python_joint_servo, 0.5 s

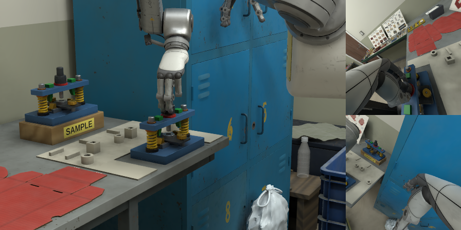R joints -30 74 70 131 -89 103 -140, 287 -456 312, -11 12 -99, 94 -31 -14, 104, tips 9 -10 133, 25 112 135, 7 113 135, -11 113 131. L joints 116 2 -114 79 -57 88 -5, 435 -99 120, -2 0 -100, 7 -100 0, 26, tips 15 -28 134, 26 -70 135, 7 -70 135, -11 -46 60. Torso joints 706. Camera 89 1317 466, 22 -94 -25, -97 -23 -1
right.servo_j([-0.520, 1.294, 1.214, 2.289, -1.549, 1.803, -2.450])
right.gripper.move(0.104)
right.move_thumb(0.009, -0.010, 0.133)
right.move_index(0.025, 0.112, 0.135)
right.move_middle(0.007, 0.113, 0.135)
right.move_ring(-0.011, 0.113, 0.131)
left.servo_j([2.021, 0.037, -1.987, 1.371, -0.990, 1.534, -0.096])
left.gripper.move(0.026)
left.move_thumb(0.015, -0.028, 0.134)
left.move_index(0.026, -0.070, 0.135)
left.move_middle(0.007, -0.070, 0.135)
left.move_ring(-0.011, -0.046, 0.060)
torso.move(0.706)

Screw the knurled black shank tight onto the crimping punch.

right.servo_j([-0.521, 1.291, 1.212, 2.289, -1.552, 1.802, -2.452])
left.servo_j([2.047, 0.039, -1.926, 1.486, -1.221, 1.501, -0.284])
left.gripper.move(0.028)
left.move_thumb(0.015, -0.027, 0.134)
left.move_index(0.026, -0.071, 0.135)
left.move_middle(0.007, -0.071, 0.135)
left.move_ring(-0.011, -0.047, 0.060)
